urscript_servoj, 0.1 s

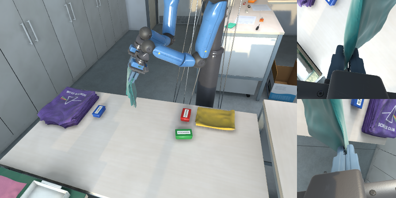R joints -33 6 118 -24 -100 -51, 495 -52 1104, 51 -14 -85, 82 -22 53, 4. L joints -16 5 115 0 -88 -89, 543 86 1082, 51 -14 -85, -82 22 -53, 13. Torso joints 839. Base. Camera 823 1029 1713, -29 -72 -63, -90 43 -8
servoj([-0.5752, 0.1012, 2.0648, -0.4117, -1.7496, -0.8982]) # right
rq_move(245) # right
servoj([-0.2773, 0.0918, 2.0033, -0.0075, -1.5407, -1.5539]) # left
rq_move(221) # left
set_torso([0.839])
set_base([0.000, 0.000, 0.0000])

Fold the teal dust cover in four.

servoj([-0.5756, 0.1008, 2.0650, -0.4127, -1.7487, -0.8991]) # right
rq_move(255) # right
rq_move(236) # left
set_base([0.000, 0.000, 0.0001])
